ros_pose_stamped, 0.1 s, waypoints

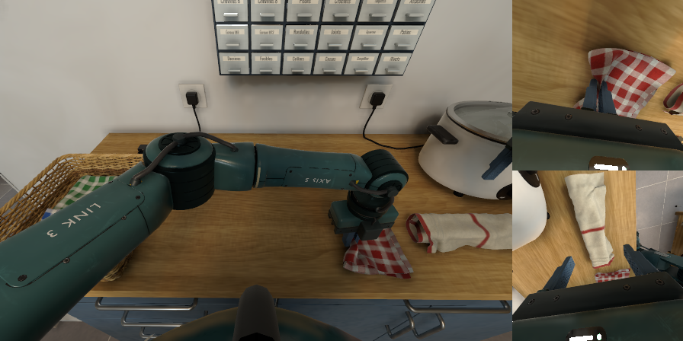R 387 -479 1056, 0 0 -100, -100 0 0, 90. L 372 -211 914, 2 -7 -100, 8 -99 7, 6. Base. Head 0 42. Camera 113 0 1357, 74 0 -67, 0 -100 0
right_pose: {position: {x: 0.3866, y: -0.4785, z: 1.0556}, orientation: {x: -0.706, y: 0.709, z: -0.001, w: 0.002}}
right_gripper: {position: 0.0903}
left_pose: {position: {x: 0.3721, y: -0.2114, z: 0.9142}, orientation: {x: 0.998, y: 0.043, z: 0.010, w: 0.037}}
left_gripper: {position: 0.0058}
base: {forward: 0.0000, left: 0.0000, turn_left: 0.000}
head: {pan: 0.001, tilt: 0.733}

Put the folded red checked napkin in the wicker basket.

right_pose: {position: {x: 0.3867, y: -0.4786, z: 1.0550}, orientation: {x: -0.711, y: 0.703, z: 0.000, w: 0.002}}
left_pose: {position: {x: 0.3729, y: -0.2162, z: 0.9132}, orientation: {x: 0.998, y: 0.044, z: 0.012, w: 0.038}}
left_gripper: {position: 0.0008}
base: {forward: 0.0001, left: -0.0005, turn_left: 0.000}
head: {pan: 0.001, tilt: 0.736}
